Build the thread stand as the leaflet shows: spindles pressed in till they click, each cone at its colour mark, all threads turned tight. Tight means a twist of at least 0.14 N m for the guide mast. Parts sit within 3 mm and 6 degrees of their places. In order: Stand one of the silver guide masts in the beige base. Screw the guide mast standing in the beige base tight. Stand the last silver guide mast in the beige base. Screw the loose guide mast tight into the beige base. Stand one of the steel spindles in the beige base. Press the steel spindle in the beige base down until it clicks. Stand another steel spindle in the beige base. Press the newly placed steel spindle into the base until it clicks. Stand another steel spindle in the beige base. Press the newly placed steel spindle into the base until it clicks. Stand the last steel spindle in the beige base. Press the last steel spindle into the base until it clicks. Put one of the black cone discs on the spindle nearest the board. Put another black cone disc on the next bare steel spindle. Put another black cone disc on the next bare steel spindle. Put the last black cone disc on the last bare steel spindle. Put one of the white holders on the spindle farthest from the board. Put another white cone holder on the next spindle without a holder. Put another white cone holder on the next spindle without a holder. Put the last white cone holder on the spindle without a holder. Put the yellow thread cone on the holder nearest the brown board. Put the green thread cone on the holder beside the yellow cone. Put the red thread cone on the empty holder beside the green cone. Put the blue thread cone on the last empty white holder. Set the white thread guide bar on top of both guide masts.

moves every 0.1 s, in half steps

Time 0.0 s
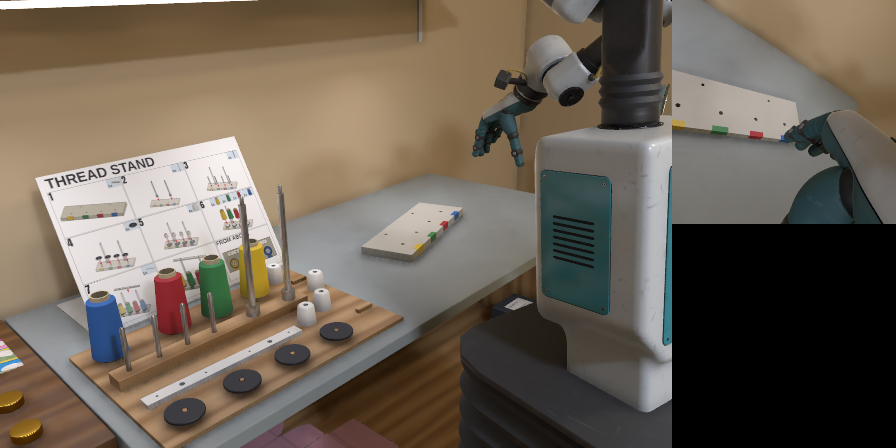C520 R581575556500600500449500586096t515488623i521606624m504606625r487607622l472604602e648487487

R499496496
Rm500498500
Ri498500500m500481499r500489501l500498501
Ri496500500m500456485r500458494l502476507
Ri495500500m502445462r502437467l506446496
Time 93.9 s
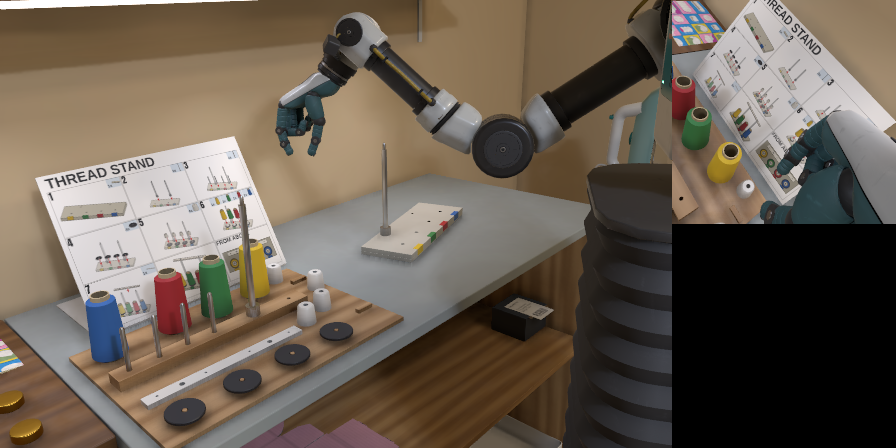C520 R480558518496599484403500524015t515525625i515568625m506543575r490540567l478539560e565553492

R436494402513440499500
R436496401513438501500
R441498403511440502500
R444500406510442505500
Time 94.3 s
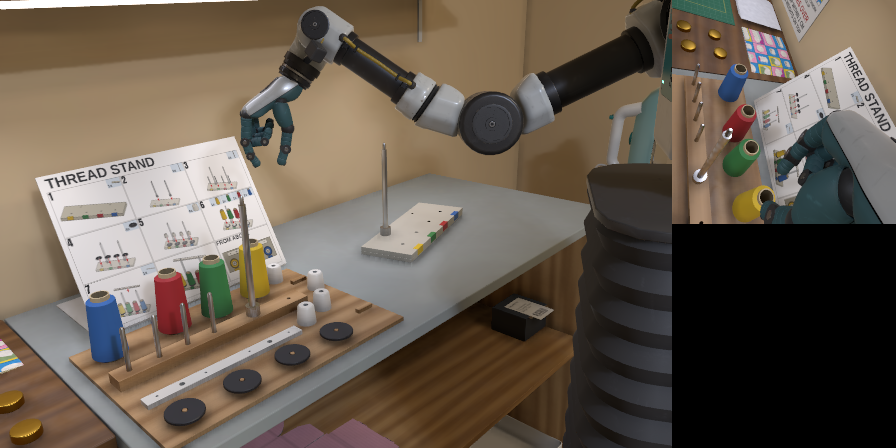C520 R467558500502600492402501482015t515525625i515568625m506543575r490540567l478539560e557542485

R452504416510446505500
R462508431508454505500
R476510449506464504500
R488510470503474503500
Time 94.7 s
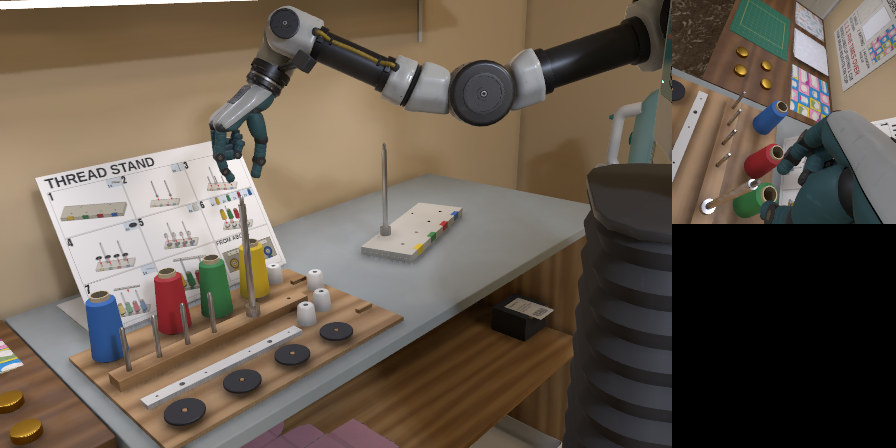C520 R459560486501600499412501452015t515525625i515568625m506543575r490540567l478539560e553531482

R496508484501484504500
R499502496501492502500
hold
R502496499
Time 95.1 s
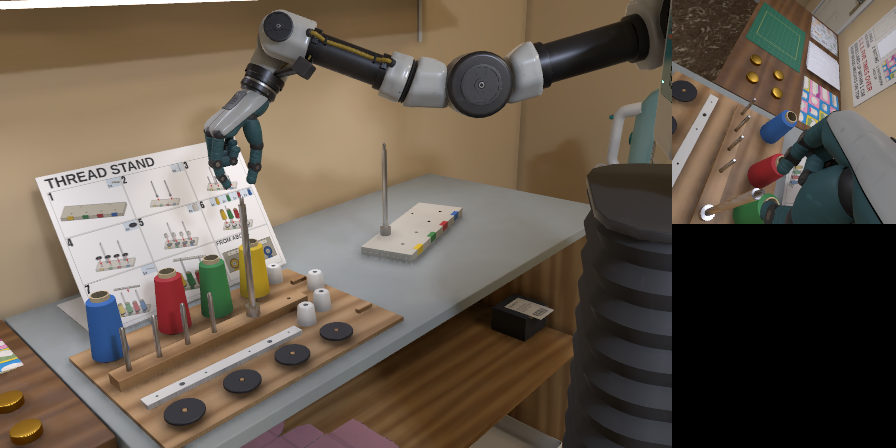C520 R458561485500600500417500445015t515525625i515568625m506543575r490540567l478539560e552528482

hold
hold
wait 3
R502498495
hold
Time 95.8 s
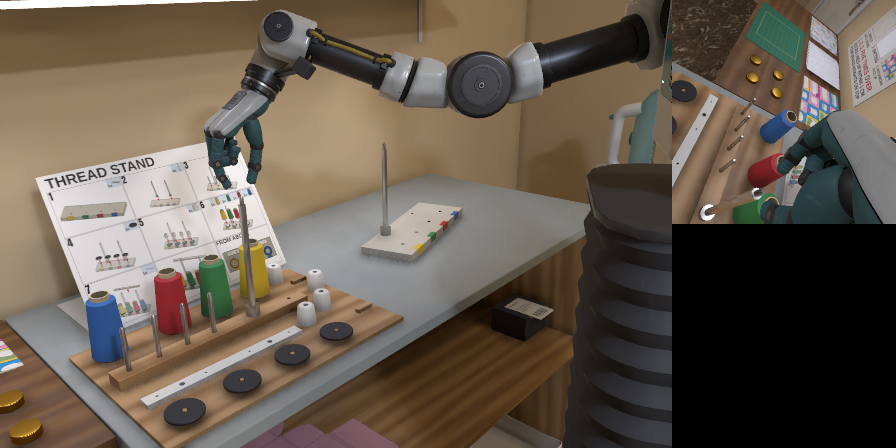C520 R458562485500600500417500445015t515525625i515568625m506543575r490540567l478539560e552528482

hold
hold
R504512499
R504528499
R504548499
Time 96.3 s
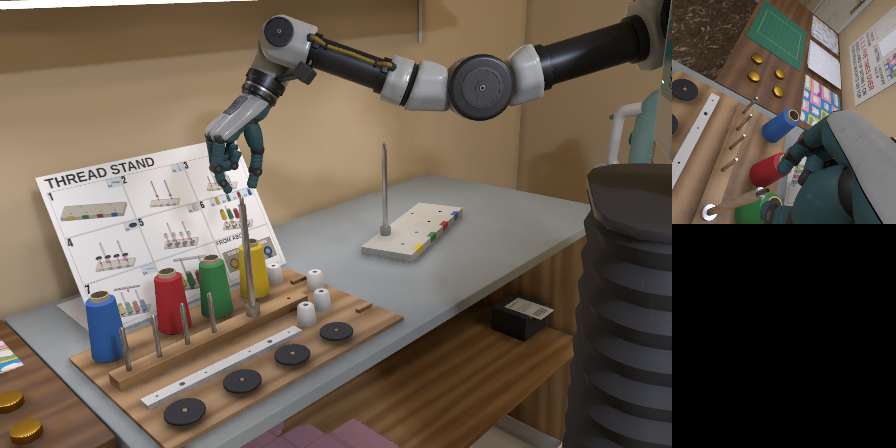C520 R459564485501600500417500445015t515525625i515568625m506543575r490540567l478539560e553530482

R501552497t500503499i500498500
R503546497t500507499i500497500m500500499r500500499l500500499
R503528497t500502500m500500499
R503512497t500504499i500497499
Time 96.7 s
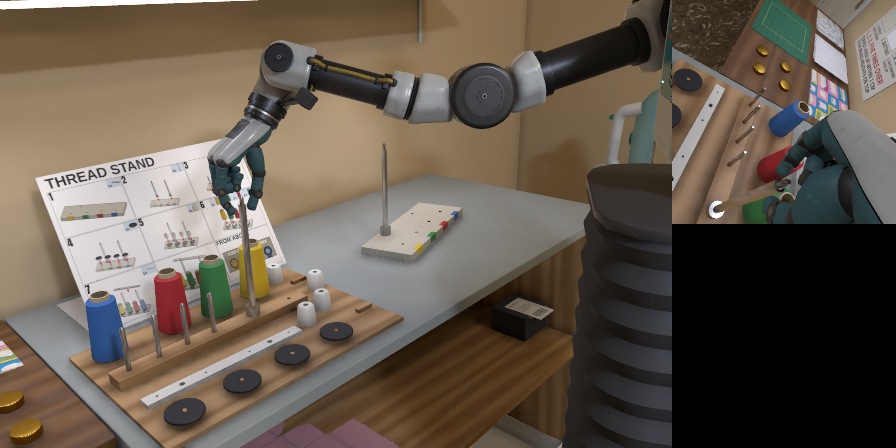C520 R458573485500600500416500445009t515530624i516565625m506543574r490540566l478539559e554533482

Rt500499500i500501500m500500501l501500500
Rt500498500i499500500m500500501
Rt500502501i500498501
hold
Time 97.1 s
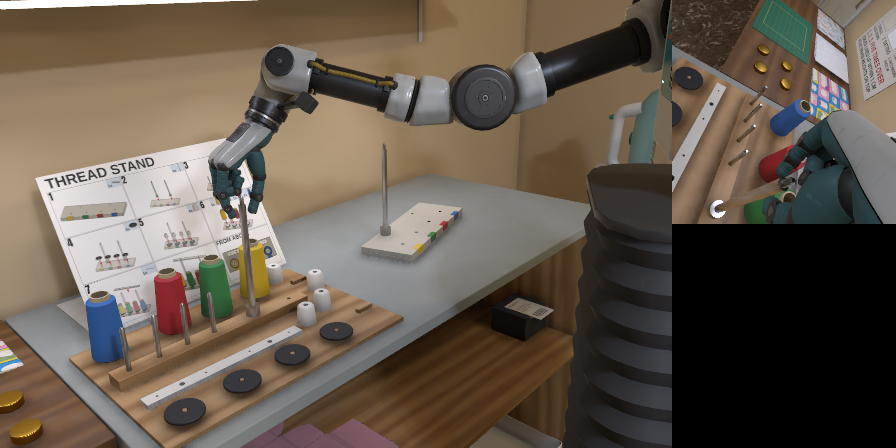C520 R459574485500600500416500445010t515529624i515565625m506543574r490540566l479539559e554533482

Rt500504500i500496500
Rt499505500i500495500
Rt499505500i500495500
Rt500505500i501495500
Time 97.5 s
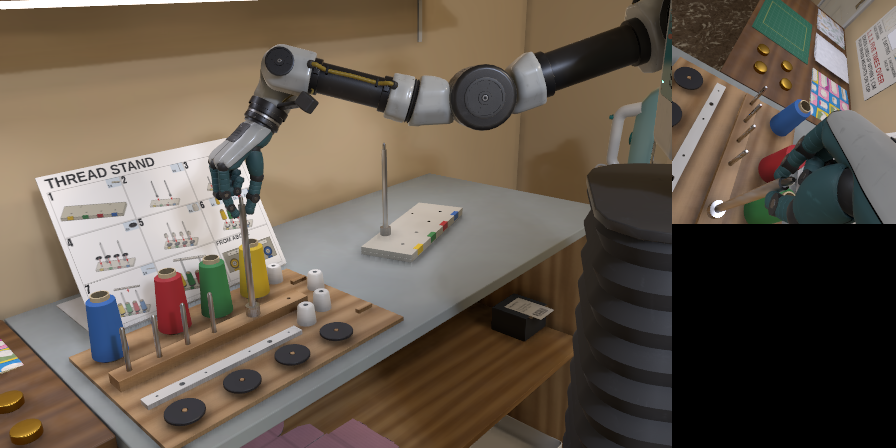C520 R459574485500600500416500445001t515535625i516560626m506543574r490540566l479539559e554533482

Rt500501499i500498499
Rt501506498i501493498m500500499l500500499
Rt501512496i502488496m500500497r500500497l500500497
Rt502515495i503486495
Ri502487495m500500497r500500497l501500497
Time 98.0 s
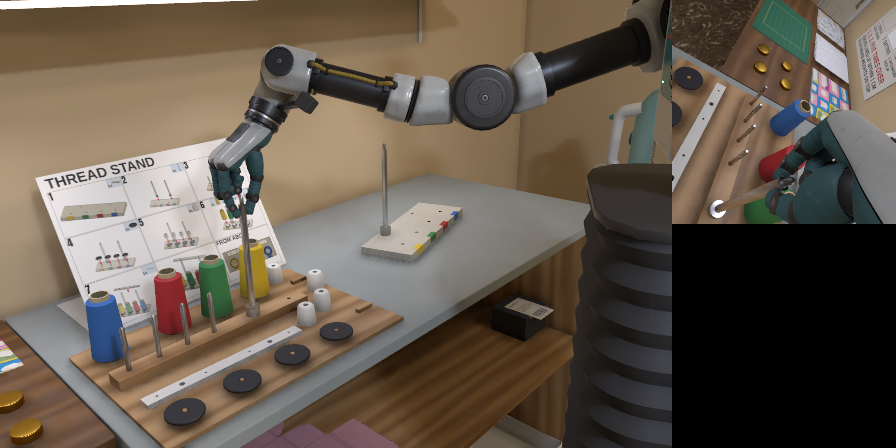C520 R459574485500600500416500445000t515536624i517558625m506543572r490540563l479539557e554533482

Rt502515495i502486495m500500497r500500497l501501498
Rm500500497l501501498
Rm500500497r500500497l500500498
hold
Rm500500497r500501497l500500498
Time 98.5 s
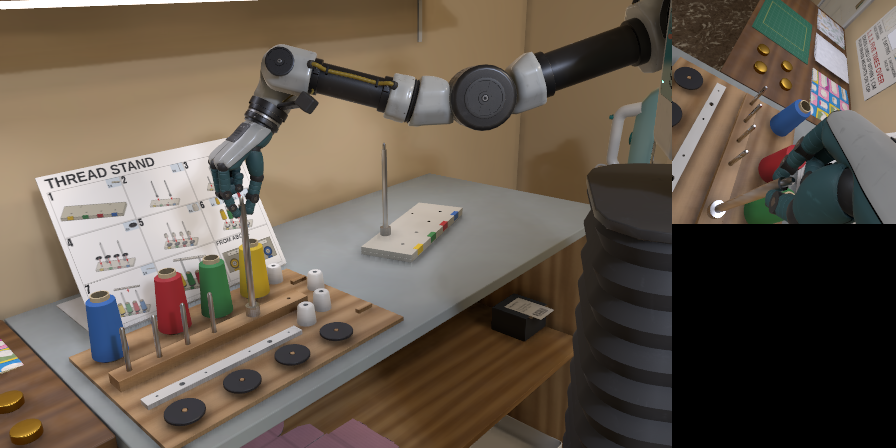C520 R459574485500600500416500445000t515536624i516558625m507544568r490540559l479540554e554533482

R501490497
R501478497m500500497l500501498
R504470500
R510470505501502502500m500501498r500501499l500501499
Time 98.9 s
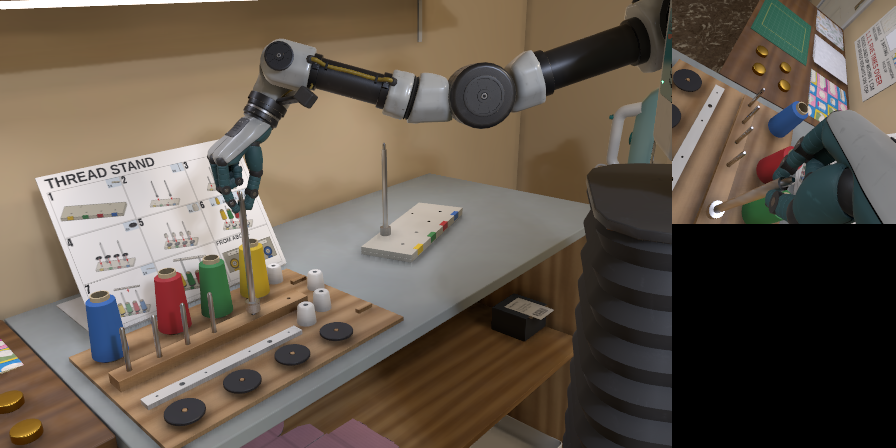C520 R459571485500600500417500445000t515536624i516558625m507544565r490541557l478541552e554532482

R522472517500504500500
R536474531500506500500
R549472550500508500500m500500499r499501499
R563472562500510500500
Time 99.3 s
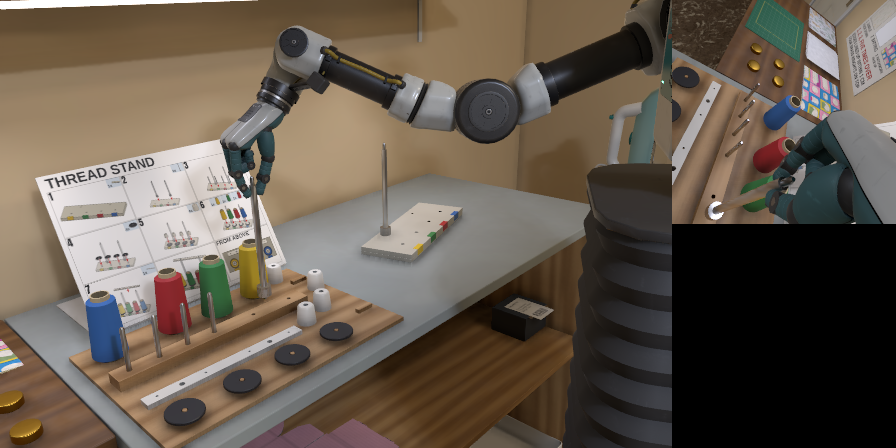C520 R464567491500600500415500448000t515536624i516558625m507545563r490542556l478541551e556540483

R570470576500512500500
R576474580499512498500
R580476585501510497500
R580478585501510497500
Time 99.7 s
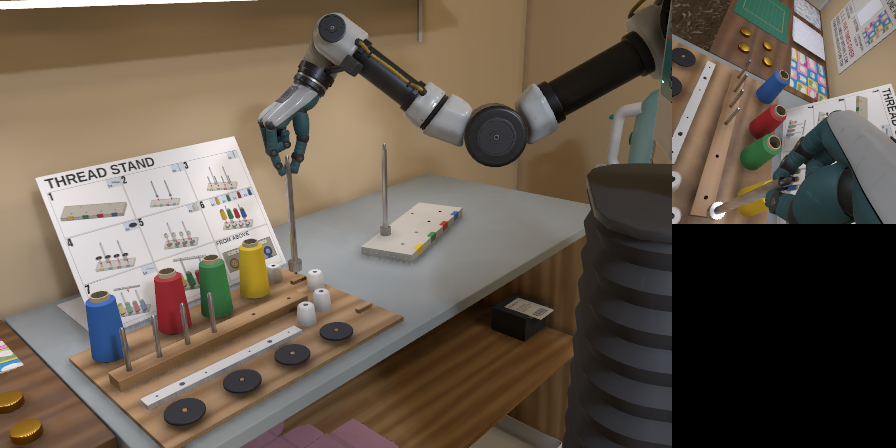C520 R477563504499600500411499454000t515536624i516558625m507545563r489542556l478541551e563550491

R579482583499510498500
R580484585499510498500
R582488584500508500500
R581490582500508500500
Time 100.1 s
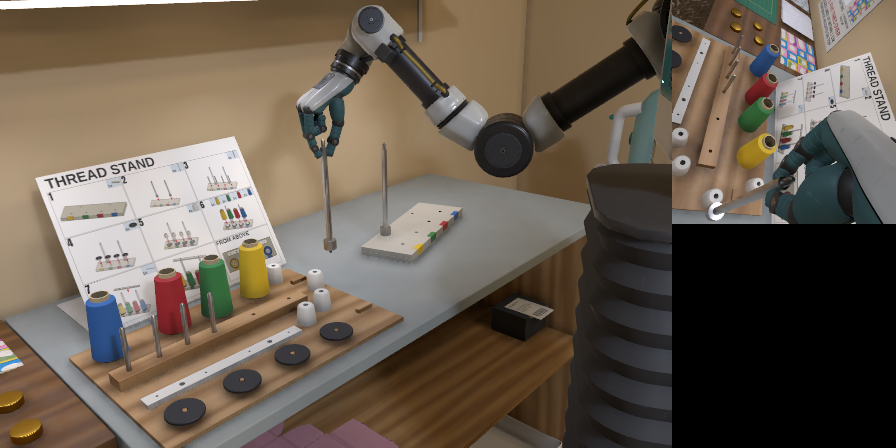C520 R494560523499600500408499461000t515536624i516558625m507545563r489542556l478541551e571557504

R584494583499506498500
R583496581499506498500
R584500583499506498500
R581502582500506500500
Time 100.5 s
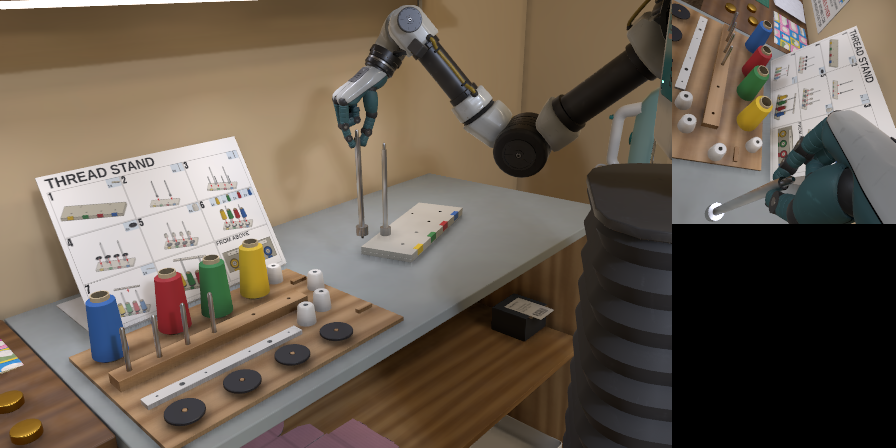C520 R510560540500600500406500465000t515536624i516558625m507545563r489542556l478541551e586561522

R578502585500504500500
R575504587500504500500
R571504588500504500500
R568506592500504500500
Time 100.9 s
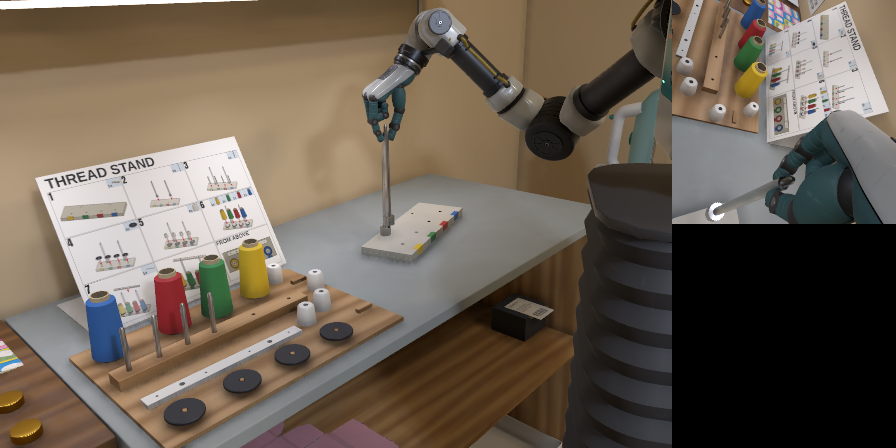C520 R523561555500600500405500467000t515536624i516558625m507545563r489542556l478541551e607557541

R565506595500504500500
R557508596500504500500
R549508599500504500500
R544510601500504500500
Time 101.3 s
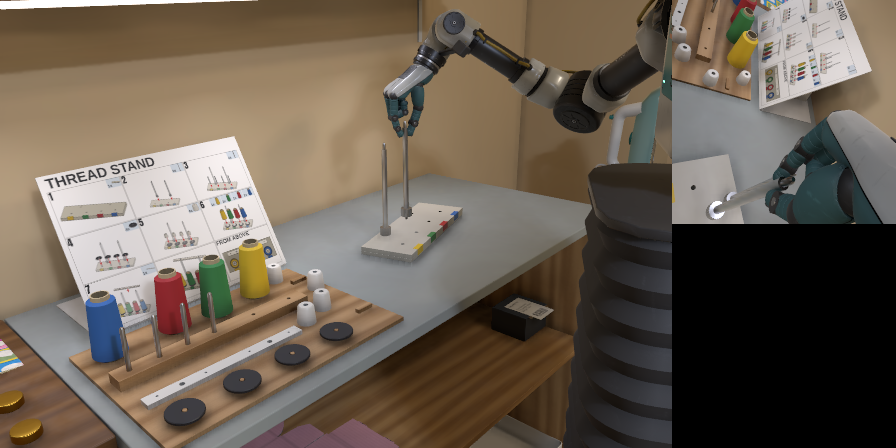C520 R536564577500600500405500470000t515536624i516558625m507545563r489542556l478541551e623547553

R537510600500504500500
R530510598500506500500
R523510592
R516510584502504499500
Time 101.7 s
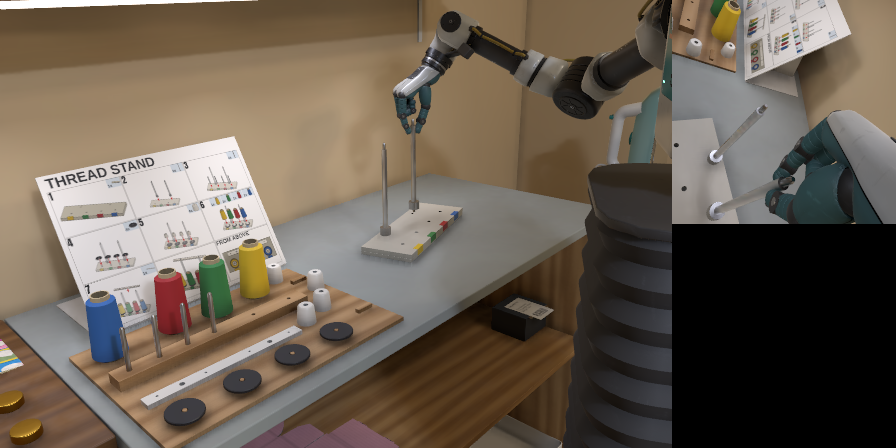C520 R542566597500600499404500473000t515536624i516558625m507545563r489542556l478541551e621541556

R510510569503504501500
R507510555502504499500
R504508543502504499500
R501508530
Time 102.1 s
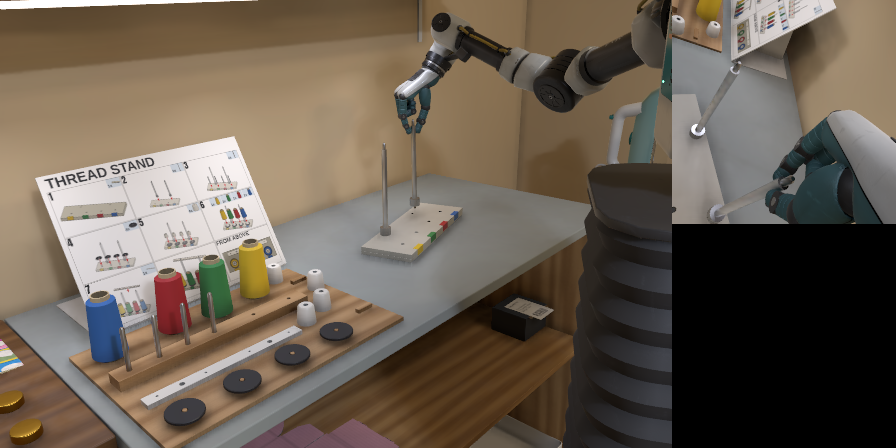C520 R543569610500600499403500476000t515536624i516558626m507545563r489542556l478541551e612537556

R500504517
R501502508
R503498503
R504498500502502499500
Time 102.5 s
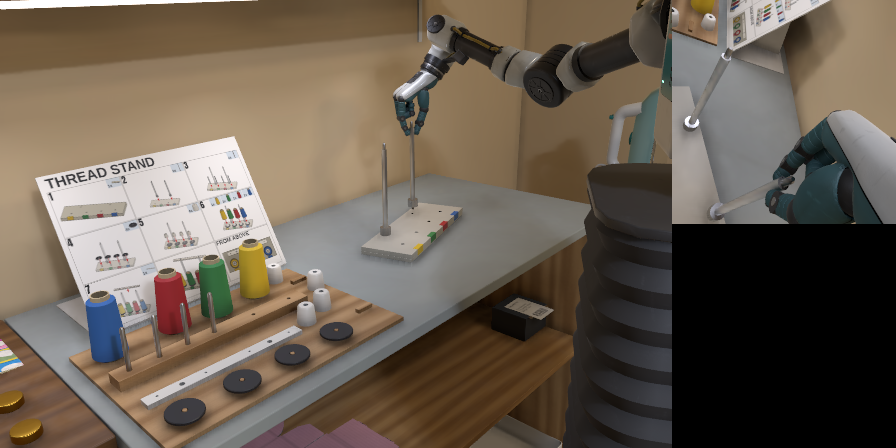C520 R543571613500600499403500476000t515536624i516558626m507545563r489542556l478541551e608535555

hold
hold
Rt503515495r500501500
hold
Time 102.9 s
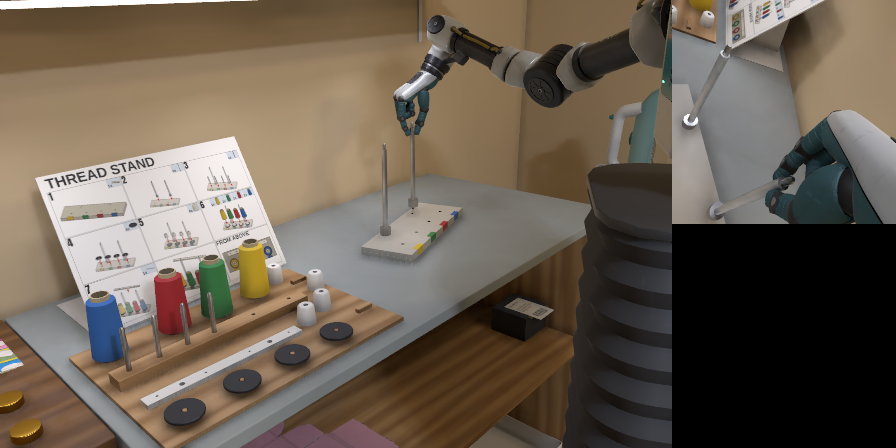C520 R543571613500600500403500477000t515536624i516558626m507545563r490542556l478541551e608535555

hold
hold
hold
R502494493
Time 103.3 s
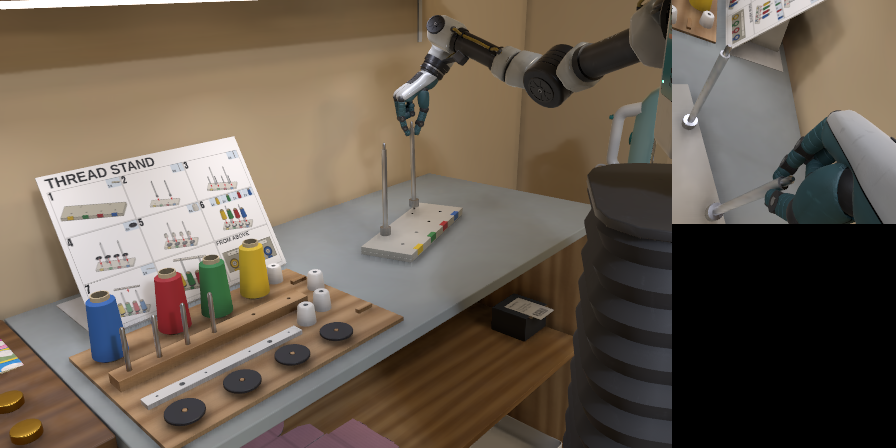C520 R543571613500600500403500477000t516536624i516558626m507545563r490543556l478541551e608535555

hold
hold
hold
hold
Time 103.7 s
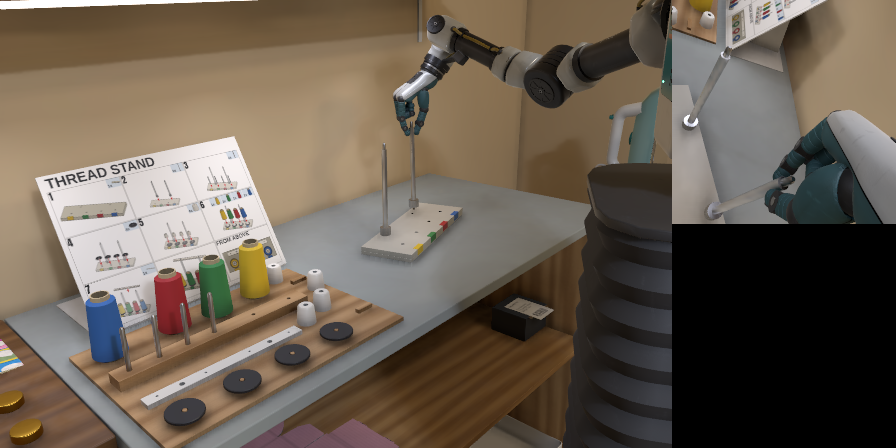C520 R543571613500600500403500477000t516536624i516558626m507545563r490543556l478541551e608536555

R502496495
R500498496
R500500494
R499500492
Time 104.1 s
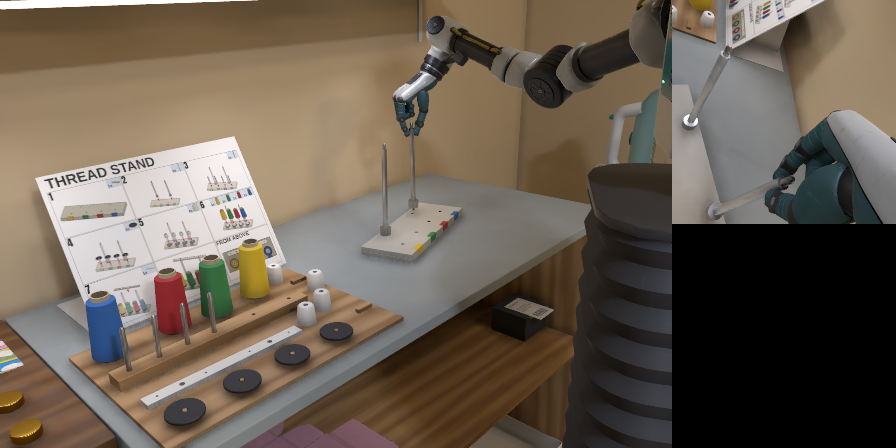C520 R543571613500600500403500477000t516536624i516558626m507545563r490543556l478541551e608536555

R499498492
R500498494
hold
hold
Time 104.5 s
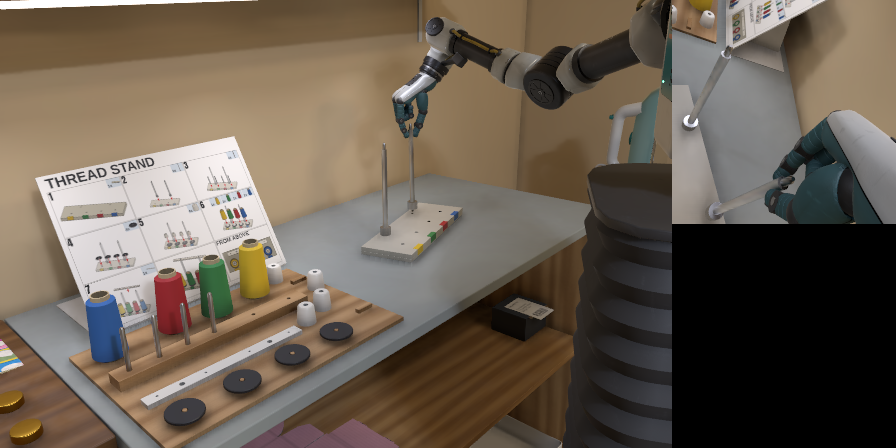C520 R542572613500600500403500477000t516536624i516558626m507545563r490543556l478541551e608536555

hold
hold
hold
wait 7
R502496495
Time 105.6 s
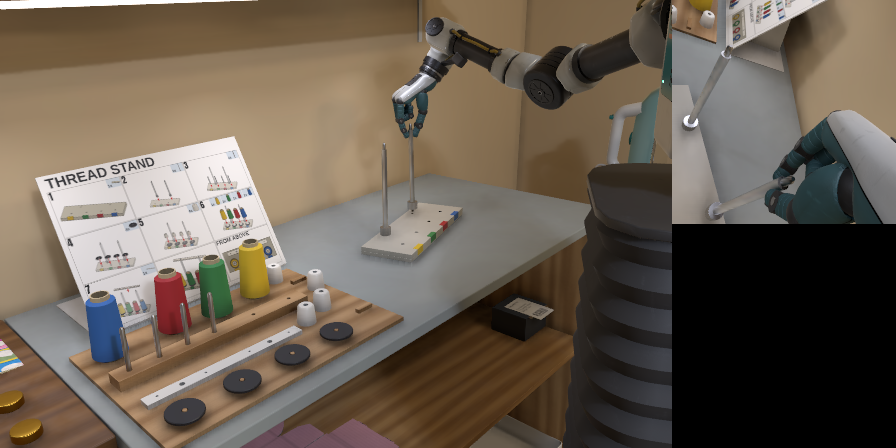C520 R542572613500600500403500477000t516536624i516558626m507545563r490543556l478541551e608536555

R501498497
hold
R501498497
hold
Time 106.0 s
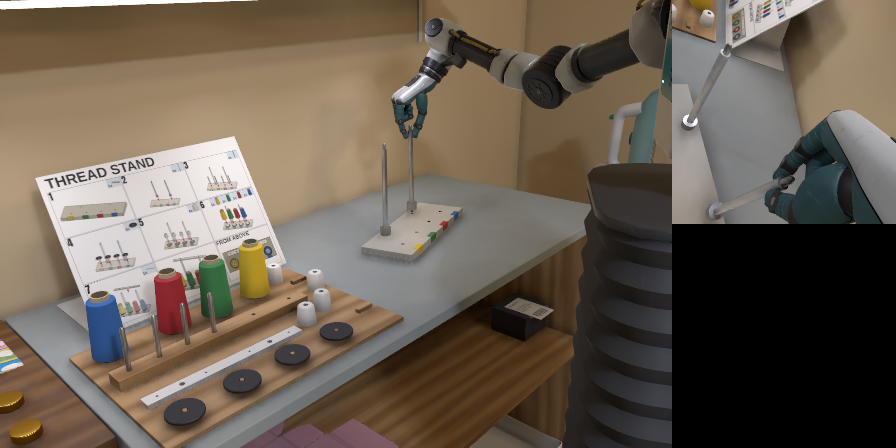C520 R542573613500600500403500477000t516536624i516558626m507545563r490543556l478541551e607536555

R502500495
R502502495
R502504495
R502502495
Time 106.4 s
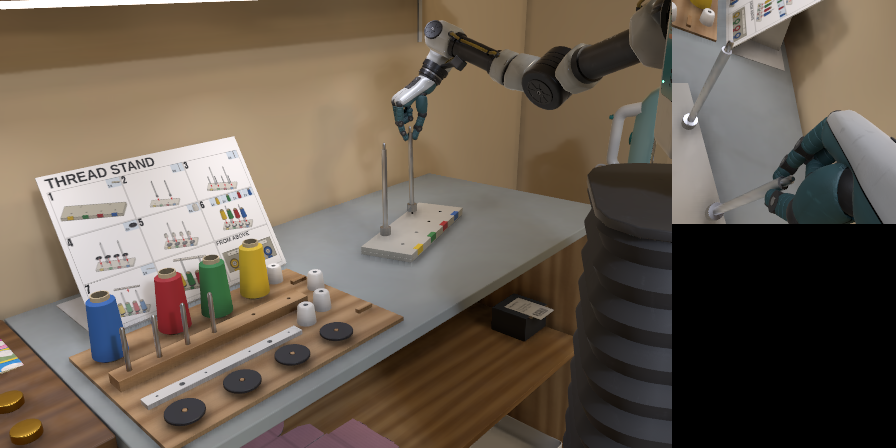C520 R542574613500600500403500477000t516536624i516558626m507545563r490543556l478541551e607536555

hold
hold
hold
R507496497
R510498498500504500500
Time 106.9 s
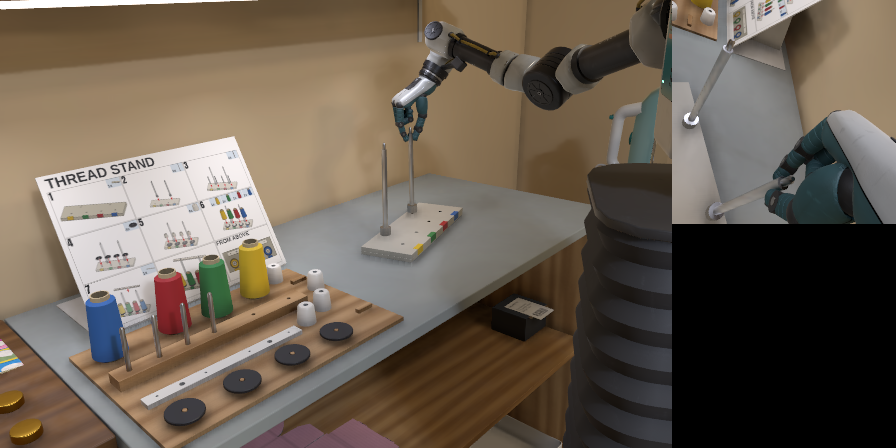C520 R542574613500600500403500477000t516536624i516558626m507545563r490543556l478541551e607536555

R510498498500528500500
R505496496500554500500
R504496494502572499500
R502496495501580502500
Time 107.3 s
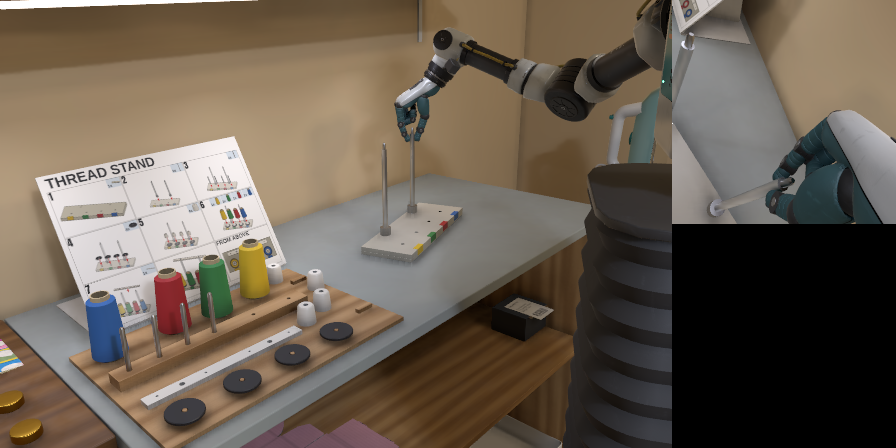C520 R543575613501600500401501513000t515536624i516558625m507545563r490543556l478541551e618543555

R502496495501586502500
R502496495501594502500
R500496496500600500500
R500496496500608500500
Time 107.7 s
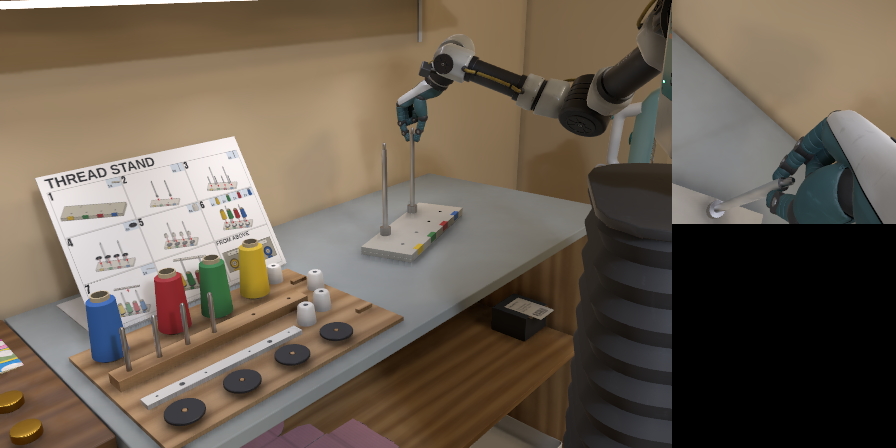C520 R544575613500600500428500569000t514536624i516558626m507545563r490543556l478541551e624550551

R500496496500614500500
R500496496500620500500
R500496496499620498500
R500496496499620498500
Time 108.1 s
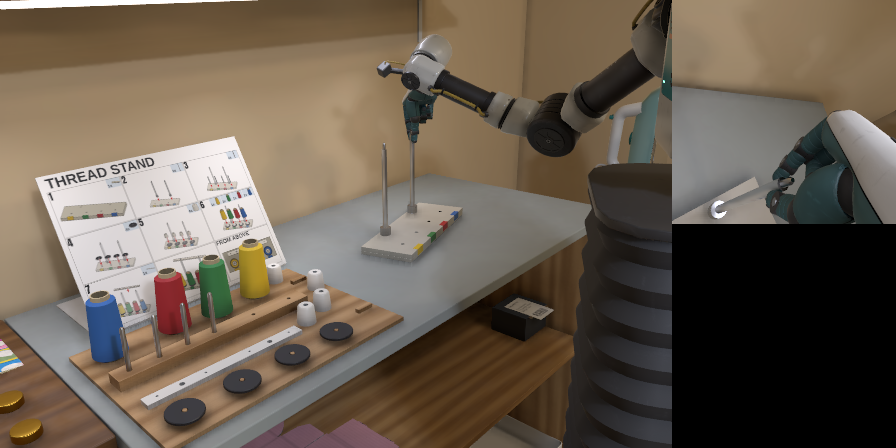C520 R544575613499600500499500600000t514536624i516557625m507545563r490543556l478541551e605557541

R500496496500612496500t505515495
R500496496500606496500
R500494494499578498500
R502494495499540498500
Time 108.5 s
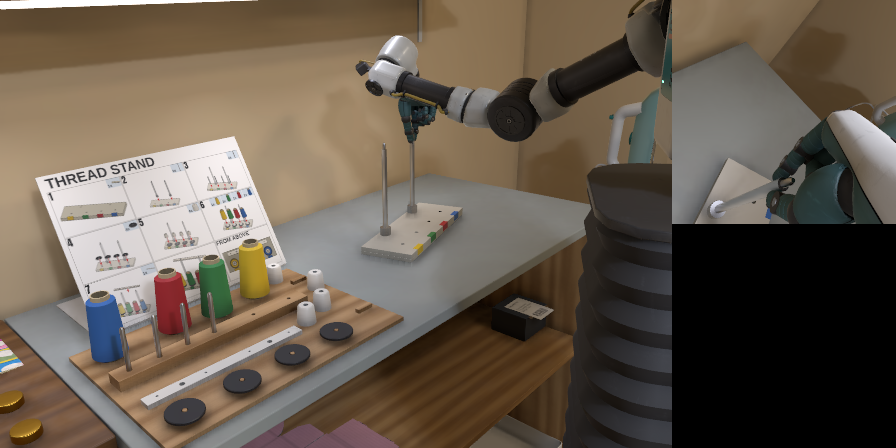C520 R544575613499600500557500582000t514536624i516557625m507545563r490543556l478541551e585548536

hold
hold
hold
R500500496500498500500t504511497i501491497
